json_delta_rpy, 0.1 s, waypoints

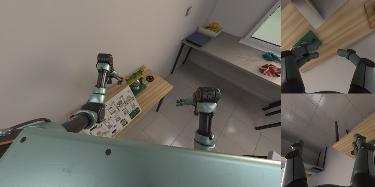R 437 -284 263, 27 -11 -96, 1 99 -11, 126, tips 0 -75 146, 12 74 147, -12 74 147. L 567 273 240, 1 -1 -100, -17 99 -1, 43, tips 0 30 129, 12 -30 131, -12 -29 130. Base. Camera 123 9 842, 53 6 -85, 12 -99 0

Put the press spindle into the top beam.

{"right": {"position": {"x": -0.4, "y": -0.1, "z": 0.2}, "rotation": {"roll": -0.1, "pitch": -0.1, "yaw": 0.0}, "thumb": {"thumb_x": 0.0, "thumb_y": 0.1, "thumb_z": 0.0}, "index": {"index_x": 0.0, "index_y": -0.1, "index_z": 0.0}, "middle": {"middle_x": 0.0, "middle_y": -0.1, "middle_z": 0.0}}, "left": {"position": {"x": -44.8, "y": 55.8, "z": -23.3}, "rotation": {"roll": 0.0, "pitch": 0.3, "yaw": 23.6}, "thumb": {"thumb_x": 0.0, "thumb_y": -0.1, "thumb_z": 0.1}, "index": {"index_x": 0.0, "index_y": -0.8, "index_z": -0.5}, "middle": {"middle_x": 0.0, "middle_y": 0.1, "middle_z": 0.1}}, "base": {"forward": 0.2, "left": -0.3, "turn_left": 0.0}}
